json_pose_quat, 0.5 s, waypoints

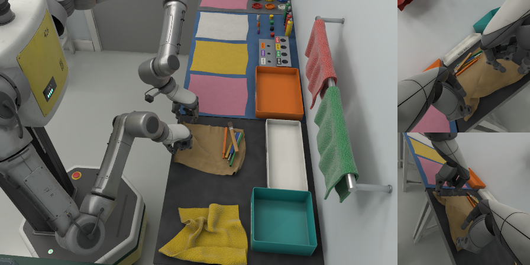R 479 -11 39, 1 1 -100, 84 54 1, 10, tips 15 32 134, 17 69 135, 7 47 80, -11 44 71. L 495 122 39, 2 0 -100, -99 10 -2, 12, tips 15 -30 134, 17 -71 136, 7 -47 80, -11 -43 71. Base. Camera 608 -766 1036, -5 64 -77, 100 7 0
{"right": {"position": [0.479, -0.011, 0.039], "rotation": [0.004, 0.477, 0.879, 0.005], "gripper": 0.010, "thumb": [0.015, 0.032, 0.134], "index": [0.017, 0.069, 0.135], "middle": [0.007, 0.047, 0.080], "ring": [-0.011, 0.044, 0.071]}, "left": {"position": [0.495, 0.122, 0.039], "rotation": [0.005, -0.670, 0.743, -0.008], "gripper": 0.012, "thumb": [0.015, -0.030, 0.134], "index": [0.017, -0.071, 0.136], "middle": [0.007, -0.047, 0.080], "ring": [-0.011, -0.043, 0.071]}, "base": [0.000, 0.000, 0.000]}

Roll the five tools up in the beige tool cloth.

{"right": {"position": [0.507, -0.021, 0.073], "rotation": [0.006, 0.572, 0.820, 0.007], "gripper": 0.019, "thumb": [0.014, 0.026, 0.134], "index": [0.017, 0.075, 0.136]}, "left": {"position": [0.514, 0.129, 0.074], "rotation": [0.005, -0.669, 0.743, -0.008], "gripper": 0.019, "thumb": [0.015, -0.026, 0.134], "index": [0.017, -0.076, 0.136], "ring": [-0.011, -0.044, 0.071]}}
